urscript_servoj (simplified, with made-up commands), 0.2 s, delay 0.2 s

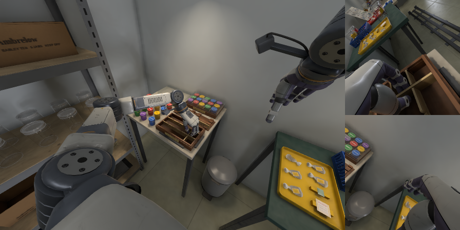R joints 117 21 -85 100 -99 93 -101, 519 0 335, 0 0 -100, 100 0 0, 96, tips 15 -12 123, 21 106 124, 4 106 125, -13 107 122, -28 104 102. L joints 62 60 -69 90 115 -68 -70, 518 259 33, 0 -8 -100, -2 100 -8, 7, tips 15 -37 124, 23 -59 125, 7 -59 125, -10 -41 59, -20 -35 60. Torso joints 643. Base. Camera 115 54 543, 58 49 -65, 64 -77 0
right: servoj([2.0388, 0.3594, -1.4830, 1.7525, -1.7301, 1.6242, -1.7597])
right: rq_move(0)
right: set_thumb([0.015, -0.012, 0.123])
right: set_index([0.021, 0.106, 0.124])
right: set_middle([0.004, 0.106, 0.125])
right: set_ring([-0.013, 0.107, 0.122])
right: set_little([-0.028, 0.104, 0.102])
left: servoj([1.0851, 1.0474, -1.2023, 1.5681, 2.0100, -1.1927, -1.2173])
left: rq_move(237)
left: set_thumb([0.015, -0.037, 0.124])
left: set_index([0.023, -0.059, 0.125])
left: set_middle([0.007, -0.059, 0.125])
left: set_ring([-0.010, -0.041, 0.059])
left: set_little([-0.020, -0.035, 0.060])
set_torso([0.643])
set_base([0.000, 0.000, 0.0000])

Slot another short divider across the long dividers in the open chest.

right: servoj([2.0393, 0.3604, -1.4827, 1.7551, -1.7299, 1.6246, -1.7581])
left: servoj([1.1155, 1.0617, -1.1855, 1.5897, 2.0128, -1.2143, -1.1703])
left: rq_move(229)
left: set_thumb([0.015, -0.035, 0.124])
left: set_index([0.023, -0.060, 0.125])
left: set_ring([-0.010, -0.039, 0.062])
left: set_little([-0.020, -0.037, 0.060])
